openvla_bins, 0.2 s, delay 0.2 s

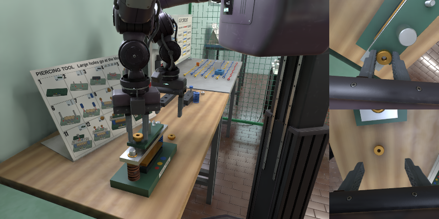R 13 7 807, -1 92 39, -93 -14 32, 72. L -69 66 596, 0 92 38, 98 -8 19, 27. Base. Camera 427, 0 -92 -39

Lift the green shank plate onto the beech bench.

128 128 128 128 128 128 168 128 128 128 128 51 96 39 128 128 128
